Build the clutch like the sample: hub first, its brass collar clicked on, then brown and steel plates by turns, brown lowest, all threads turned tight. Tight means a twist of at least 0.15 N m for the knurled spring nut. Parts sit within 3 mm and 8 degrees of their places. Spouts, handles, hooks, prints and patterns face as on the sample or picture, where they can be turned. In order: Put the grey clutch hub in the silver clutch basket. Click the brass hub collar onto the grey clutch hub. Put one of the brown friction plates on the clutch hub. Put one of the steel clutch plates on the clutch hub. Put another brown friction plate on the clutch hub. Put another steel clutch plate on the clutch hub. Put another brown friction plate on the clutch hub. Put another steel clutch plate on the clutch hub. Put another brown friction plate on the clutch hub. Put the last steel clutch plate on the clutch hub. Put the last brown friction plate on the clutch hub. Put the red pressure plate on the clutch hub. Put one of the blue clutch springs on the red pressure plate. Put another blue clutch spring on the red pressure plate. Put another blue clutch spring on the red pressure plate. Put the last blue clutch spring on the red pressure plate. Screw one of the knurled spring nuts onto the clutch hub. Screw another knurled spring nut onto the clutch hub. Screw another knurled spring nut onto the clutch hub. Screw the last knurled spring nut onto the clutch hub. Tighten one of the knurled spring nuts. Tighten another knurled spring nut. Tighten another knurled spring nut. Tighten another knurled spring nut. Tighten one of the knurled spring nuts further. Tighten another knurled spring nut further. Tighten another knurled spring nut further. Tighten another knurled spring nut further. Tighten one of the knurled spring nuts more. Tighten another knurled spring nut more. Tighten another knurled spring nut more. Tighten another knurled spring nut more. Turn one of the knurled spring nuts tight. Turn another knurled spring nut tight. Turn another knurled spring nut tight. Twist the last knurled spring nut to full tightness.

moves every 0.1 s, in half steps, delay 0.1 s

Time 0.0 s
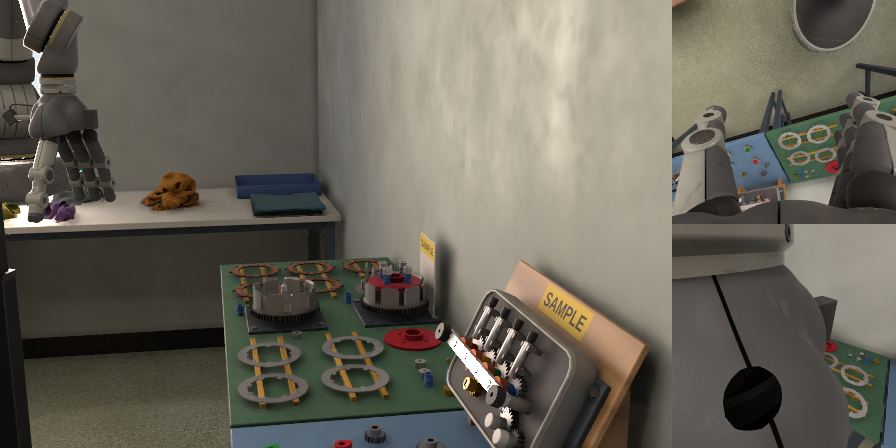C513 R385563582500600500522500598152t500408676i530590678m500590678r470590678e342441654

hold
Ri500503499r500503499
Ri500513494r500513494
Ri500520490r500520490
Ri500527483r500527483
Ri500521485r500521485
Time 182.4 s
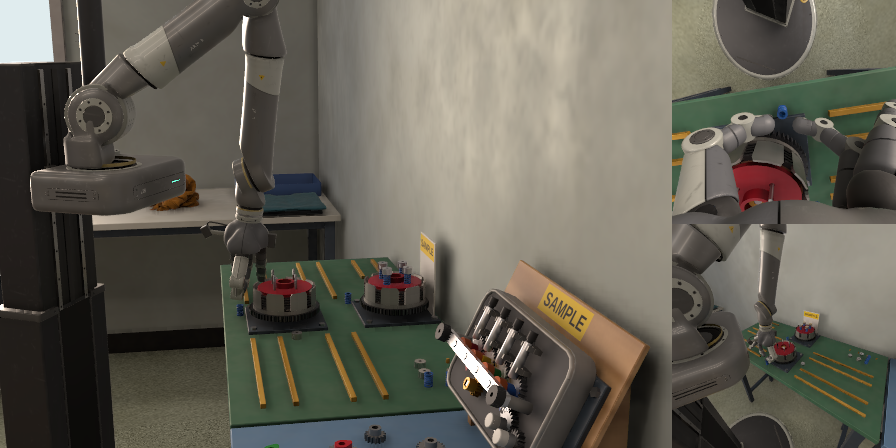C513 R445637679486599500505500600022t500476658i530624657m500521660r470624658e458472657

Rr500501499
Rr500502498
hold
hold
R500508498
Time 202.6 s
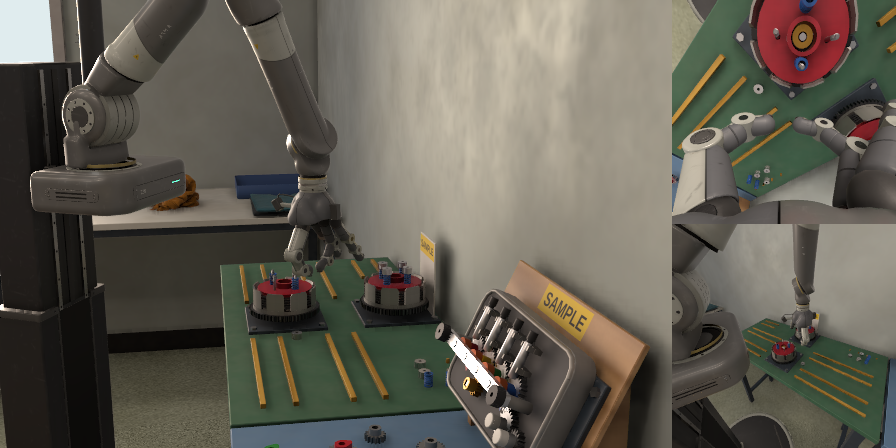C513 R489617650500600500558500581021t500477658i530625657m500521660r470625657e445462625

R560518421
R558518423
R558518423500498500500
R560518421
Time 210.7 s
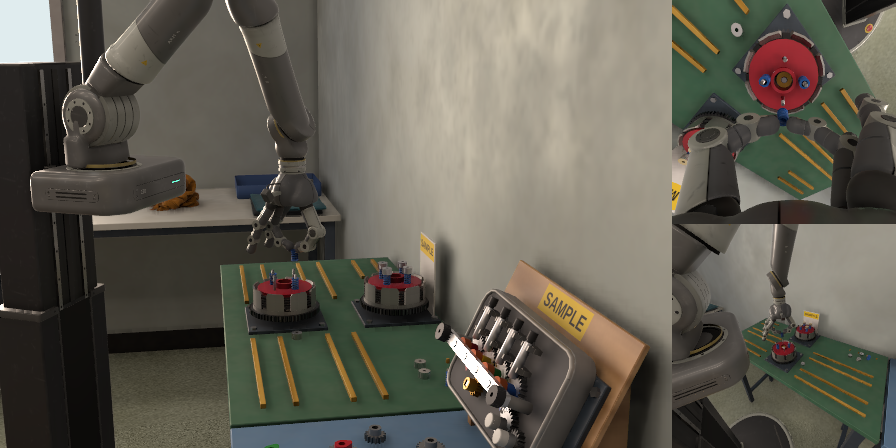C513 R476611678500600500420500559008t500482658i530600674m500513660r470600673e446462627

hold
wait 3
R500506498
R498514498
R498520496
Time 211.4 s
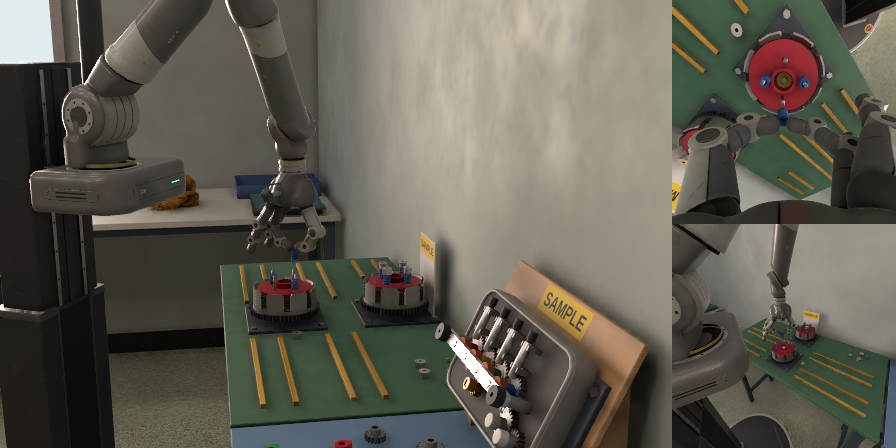C513 R475611678500600500420500559008t500482658i530600674m500513660r470600673e446462627

R496524496
R498526498
R500528498
R500528500
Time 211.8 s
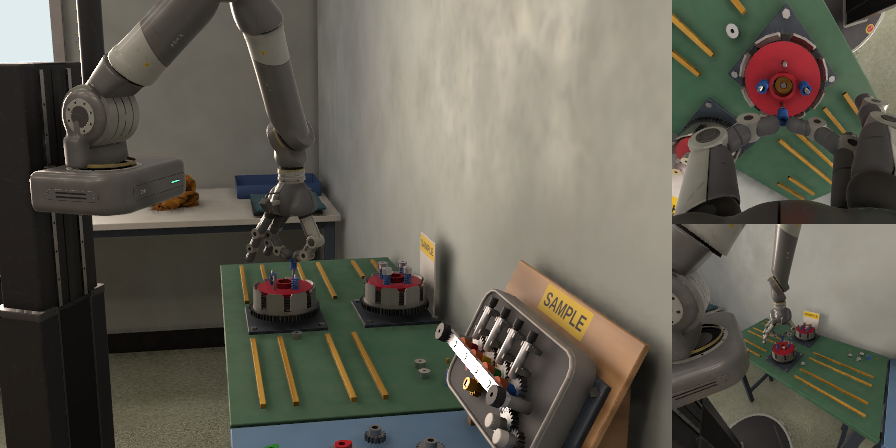C513 R475616677500600500420500559008t500482658i530600674m500513660r470600673e450465628

R500526500
R500520500
R500516500
R500508500
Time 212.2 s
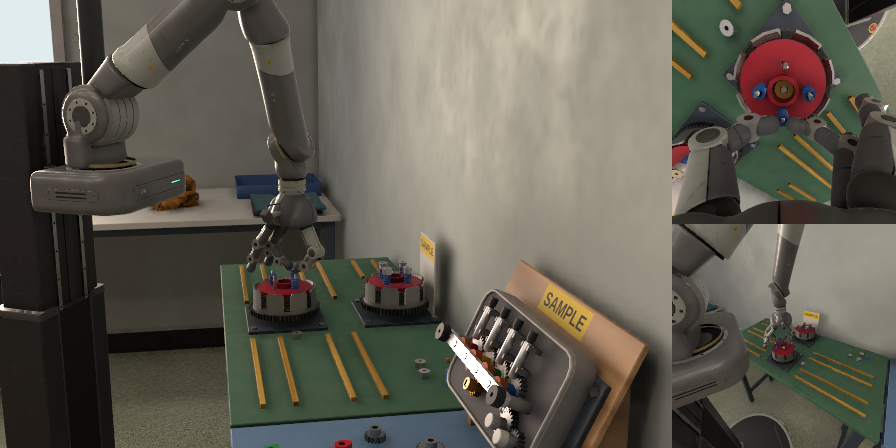C513 R475622677500600500420500559008t500482658i530600674m500513660r470600673e453469630

hold
hold
R498500498
R498502500
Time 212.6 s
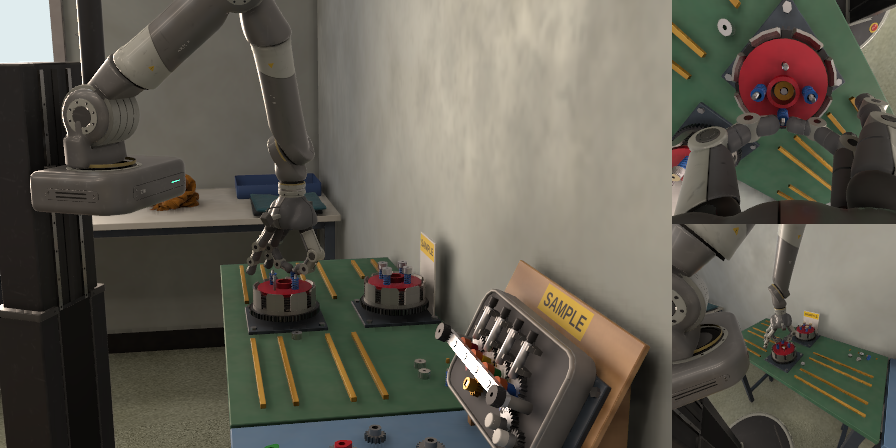C513 R475623677500600500420500559008t500482658i530600674m500513660r470600673e454469631

R500502500
Rt500502499m500497498
Rt500501500m500499500
Rt500499500m500501500
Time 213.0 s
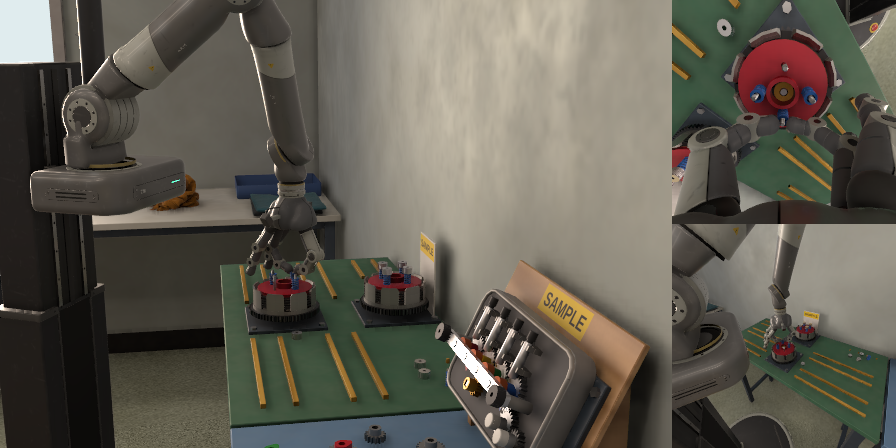C513 R475623677500600500420500559008t500482658i530600674m500513660r470600673e454469631

Rt500498500m500502500
Rt500496500m500504500
Ri500508495m500505500r500508496
Ri500516490m500504500r500516491
Ri500516490r500518489
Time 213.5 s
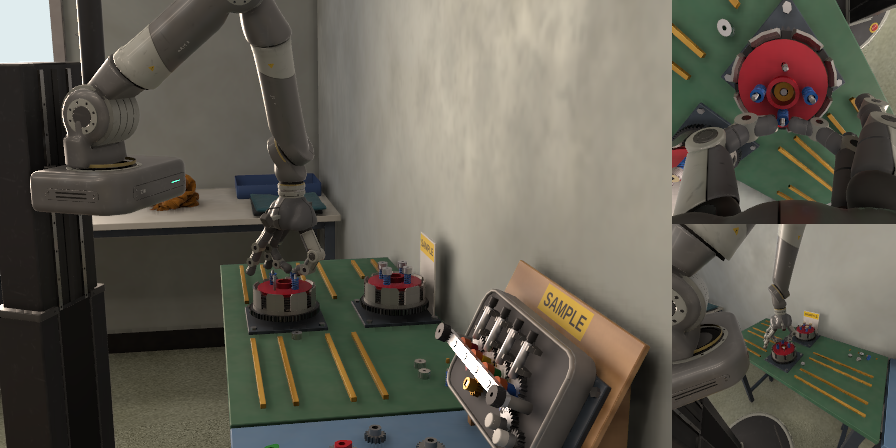C513 R475623677500600500420500559014t500479658i530602673m500517660r470602672e454469631

Ri500514490r500514490
Ri500510492r500509493
Rr500505495
Ri500504496r500503497
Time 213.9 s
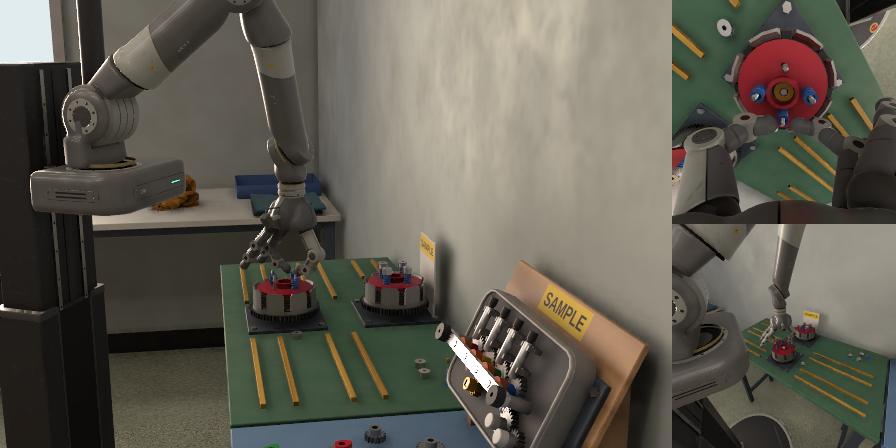C513 R475623677500600500420500559017t500478658i530620661m500519660r470621660e454469631

Rr500502498
hold
R500490500
R500476500t500498500i500501500m500503500
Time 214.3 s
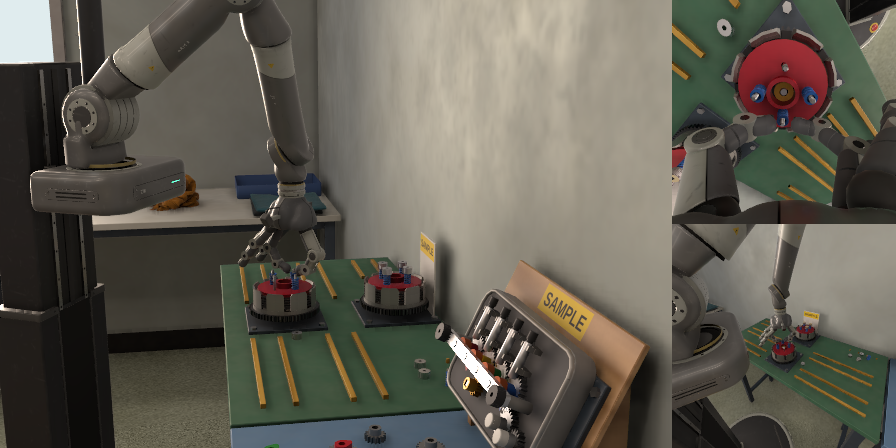C513 R475623677500600500420500559017t500478658i530624657m500519660r470624657e454469631

R502460496500502500500
R505446492500504500500
R516436477500506500500
R531438459500510500500
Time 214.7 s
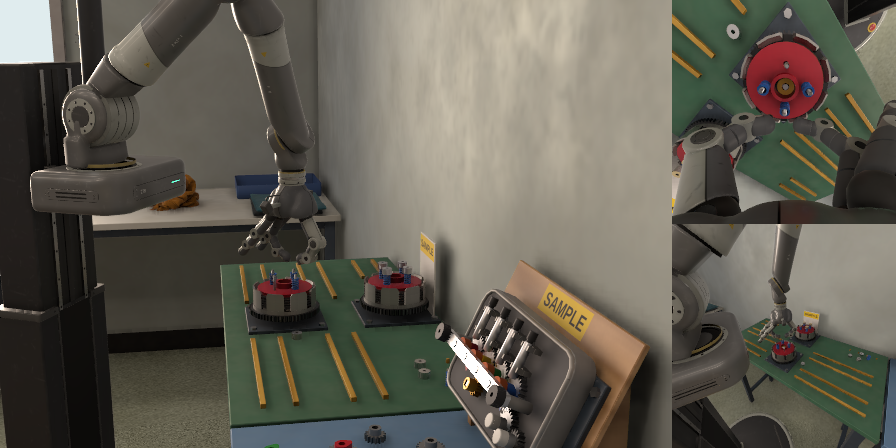C513 R476615677500600500420500561022t500477658i530625657m500522660r470625657e448464628

R547470438500512500500e476496448
R560506423500512502500
R567524416500512502500
R567526416500510500500
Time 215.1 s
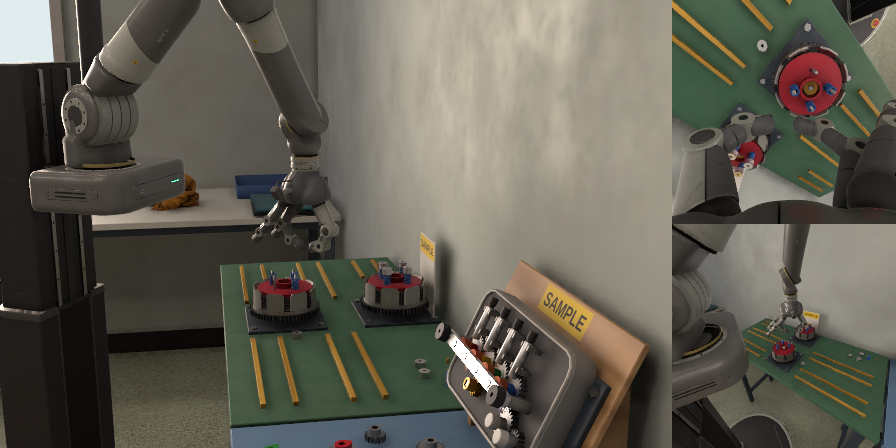C513 R485608664500600500426500567022t500476658i530625657m500522660r470625657e443463618

R563526418500510498500
R563526418500510498500
R565526416498510498500
R565524418498512498500
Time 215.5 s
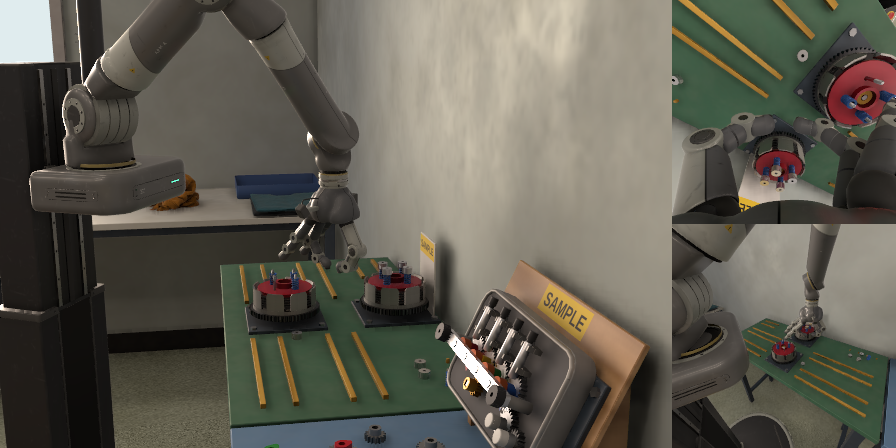C513 R500614646500600501431499572022t500476658i530625657m500522660r470625657e446471608

R563524418500512500500
R563524418500510500500
R565526416500510498500
R566526420498510498500
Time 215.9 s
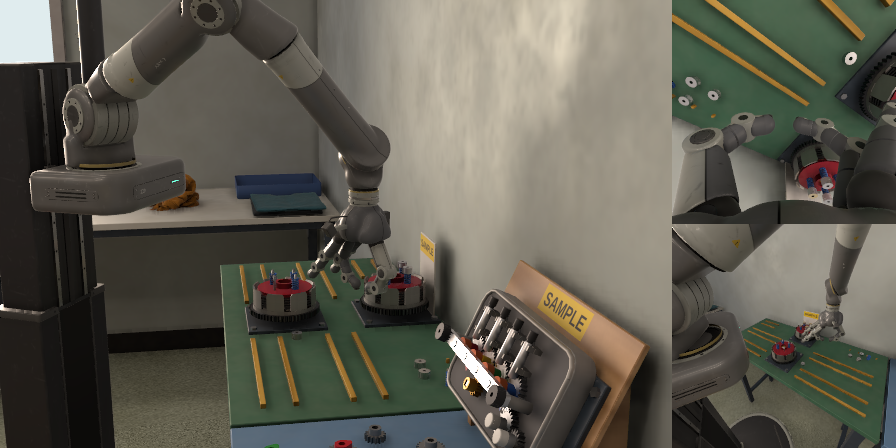C513 R514619627499600501437499578022t500476658i530625657m500522660r470625657e449481600

R564524420498510498500
R564524420500510498500e516558475
R565526416500510498500e518564478
R565526416498510498500e521566488
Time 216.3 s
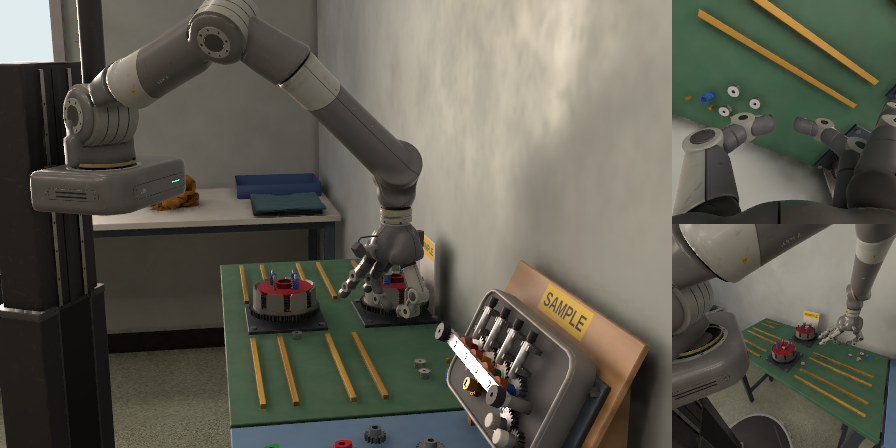C513 R529625609499600501444499583022t500476658i530625657m500522660r470625657e453494594

R564524420498510498500
R562524423498510498500
R554526431498510498500
R544530446500508498500
